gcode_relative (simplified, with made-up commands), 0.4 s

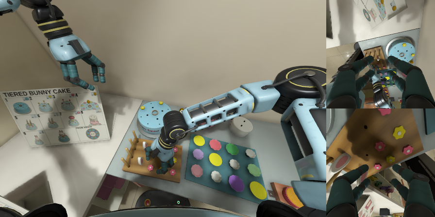R 263 25 96, -20 28 -94, -75 -66 -4, 50, tips 18 -33 131, 19 33 131, -19 32 131, -19 -33 131. L 443 233 362, -9 -16 -98, 89 -46 0, 29, tips 19 23 131, 19 -22 131, -19 -22 131, -19 23 131. Base. Camera 132 0 580, 66 -1 -75, -1 -100 0

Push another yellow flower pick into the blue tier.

T1 G91 G1 X-12.8 Y-3.1 Z-16.6 A-0.4 B0.1 C2.2 S50.0
T2 G91 G1 X0.0 Y0.0 Z0.0 A0.0 B0.0 C0.0 S29.2
